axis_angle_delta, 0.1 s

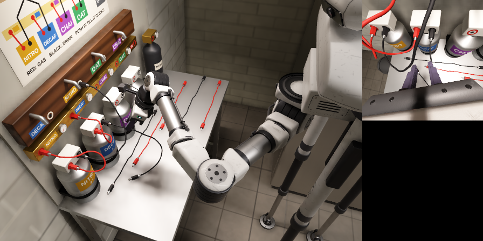R 781 102 261, 52 19 -84, 33 -94 -1, 28. Base. Camera 357 671 987, 25 -64 -73, -95 -32 -4

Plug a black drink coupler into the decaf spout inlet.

position: -3.6 0.5 -1.8; rotation: -0.04 0.03 1.00 9.5
base: 0.0 0.0 0.0
